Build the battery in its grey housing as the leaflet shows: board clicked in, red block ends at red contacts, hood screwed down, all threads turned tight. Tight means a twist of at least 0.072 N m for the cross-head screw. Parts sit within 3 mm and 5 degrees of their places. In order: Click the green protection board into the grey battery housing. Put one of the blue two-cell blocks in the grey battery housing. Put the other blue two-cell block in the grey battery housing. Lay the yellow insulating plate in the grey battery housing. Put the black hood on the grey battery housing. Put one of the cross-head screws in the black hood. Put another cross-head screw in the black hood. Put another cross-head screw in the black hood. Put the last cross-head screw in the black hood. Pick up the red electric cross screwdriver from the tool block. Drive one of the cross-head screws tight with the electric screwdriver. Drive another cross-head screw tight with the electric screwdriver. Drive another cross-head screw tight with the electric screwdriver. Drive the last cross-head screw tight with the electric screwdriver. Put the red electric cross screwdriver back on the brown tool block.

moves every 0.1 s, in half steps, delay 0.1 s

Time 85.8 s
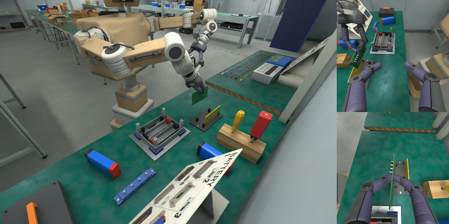C540 R536596410547577544570499428000t500493646i500505646e452549384 L527580455450564442424500566052t500535646i500466647e533539543

R391494469e407502439
R389500469e404510451
R392500468e408512461
R392498468e406506470
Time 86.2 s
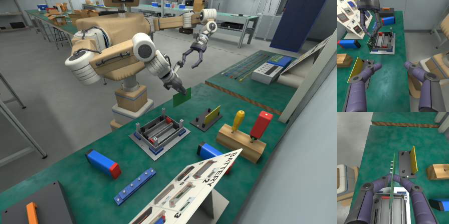C540 R512595402547576545570500428000t500493646i500505646e430550369 L527580454450564442424500566052t500535646i500466647e533539543

R394502468503496503500
R393512470
R399526471
R418548477
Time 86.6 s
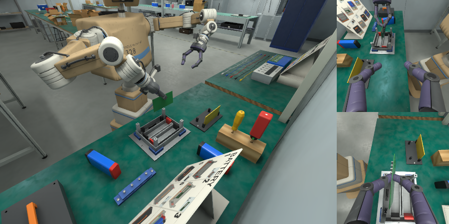C540 R489597395545576546570501429000t500493646i500505646e407552364 L527580454450565442424500566052t500535646i500466647e533539543

R438566481
R465562491i500463474
R486548498
R495532502
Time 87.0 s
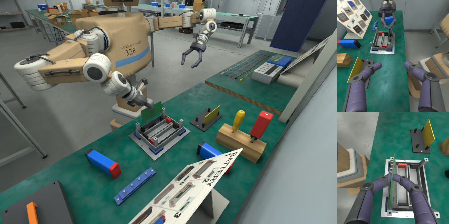C540 R479610391545576547571502429000t500493646i500505646e393554365 L527580454450565442424500565052t500535646i500466647e533539543

R497518503
hold
hold
hold
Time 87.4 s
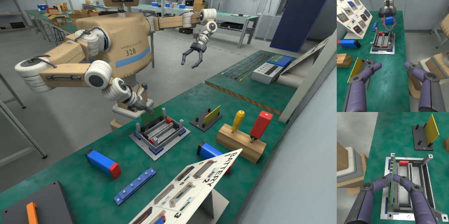C540 R478614391545576547571502429000t500493646i500505646e392556365 L527580454450565442424500565052t500535646i500466647e533539543

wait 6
R501496503
hold
hold
R499496502
hold
hold
R500498500503496503500
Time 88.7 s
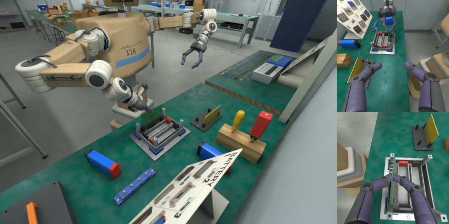C540 R478614391545576547571502429000t500493646i500505646e392556365 L527580454450565442424500566052t500535646i500466647e533539543

R501500498508494508500
R503502499509492510500
R503500499507492510500
R502502501505496504500
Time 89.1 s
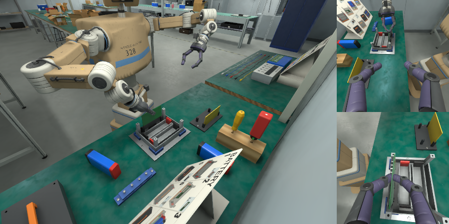C540 R479614390539576552573508433000t500493646i500505646e397557365 L527580454450565442424500565052t500535646i500466647e533539543

R498506504
R497514503
R498520504
R498526504
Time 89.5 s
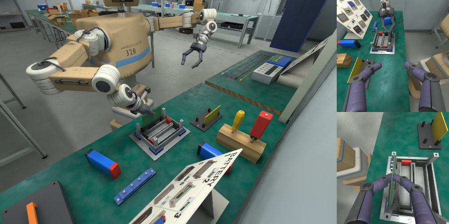C540 R479617390537576554574511434000t500493646i500505646e400558365 L527580454450565442424500565052t500535646i500466647e533539543

R499528502t500528481i500464475
R499526502
R498522504
R498516504
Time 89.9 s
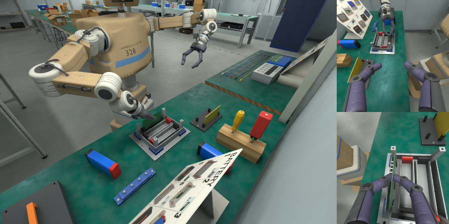C540 R479623390536575555574511434000t500493645i500505646e400560365 L527580454450565442424500565052t500535646i500466647e533539543

R499510502
hold
hold
hold
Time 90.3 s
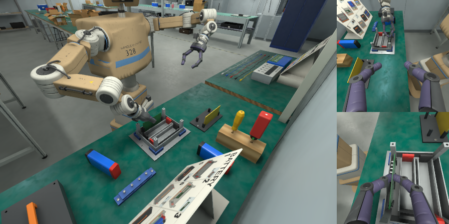C540 R479626390537576554574511434000t500493645i500505646e400561365 L527580454450565442424500565052t500535646i500466647e533539543

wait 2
R498500504
R498504504
R499508502
R499512502
R498516504499500502500
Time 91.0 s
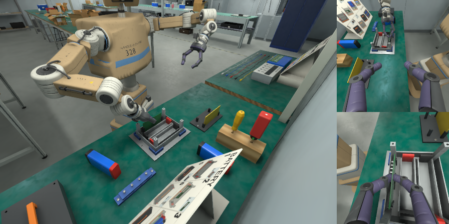C540 R479626390537575555575511434000t500493645i500505646e401561365 L527580455450565442424500565052t500535646i500466647e533539543

R497518503
R497516501t500527483i500463472
hold
R497510503
